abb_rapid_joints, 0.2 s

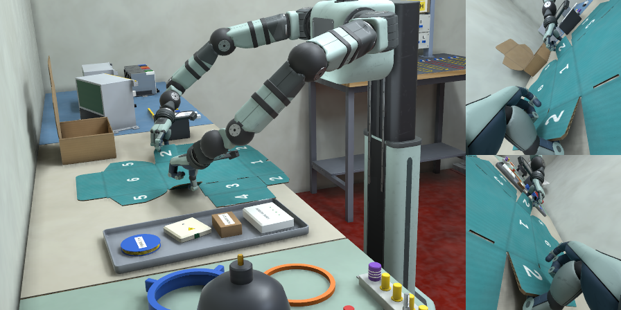R joints 87 13 -11 45 -62 -5 -42, 614 -163 24, 15 27 -95, 48 82 31, 32, tips 13 9 91, 13 70 91, 5 37 62, -9 34 55. L joints 86 31 38 60 -22 -27 -83, 618 157 25, 16 -27 -95, -47 82 -32, 32, tips 13 -9 91, 13 -70 92, 5 -36 62, -8 -34 56. Torso joints 774. Base. Camera 871 1571 537, -26 -92 -29, -96 29 -5
T_ROB_R: MoveAbsJ [87.2,12.8,-11.1,45.2,-62.3,-5.0,-41.7], vmax, fine, tool0;
T_ROB_R: g_MoveTo 32.1;
T_ROB_R: Set_thumb [13.0,8.5,91.0];
T_ROB_R: Set_index [12.9,69.9,91.3];
T_ROB_R: Set_middle [4.9,36.6,62.4];
T_ROB_R: Set_ring [-8.6,33.5,55.3];
T_ROB_L: MoveAbsJ [86.5,30.8,38.3,60.5,-21.5,-26.6,-83.1], vmax, fine, tool0;
T_ROB_L: g_MoveTo 31.7;
T_ROB_L: Set_thumb [13.3,-8.9,90.9];
T_ROB_L: Set_index [12.8,-69.9,91.5];
T_ROB_L: Set_middle [4.9,-36.5,62.4];
T_ROB_L: Set_ring [-8.4,-34.2,55.6];
Set_torso [774.0];
Set_base [0.0,0.0,0.0];

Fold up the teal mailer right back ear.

T_ROB_R: MoveAbsJ [95.1,8.6,-13.4,55.9,-61.4,-1.9,-42.6], vmax, fine, tool0;
T_ROB_R: g_MoveTo 31.8;
T_ROB_R: Set_thumb [13.3,8.5,90.8];
T_ROB_R: Set_index [12.1,70.0,91.8];
T_ROB_R: Set_middle [5.0,36.1,62.8];
T_ROB_R: Set_ring [-8.6,33.5,55.2];
T_ROB_L: MoveAbsJ [92.5,30.3,37.1,67.3,-18.8,-22.9,-81.7], vmax, fine, tool0;
T_ROB_L: g_MoveTo 31.3;
T_ROB_L: Set_thumb [13.0,-8.8,90.8];
T_ROB_L: Set_index [13.0,-70.2,91.5];
T_ROB_L: Set_middle [5.0,-36.0,62.8];
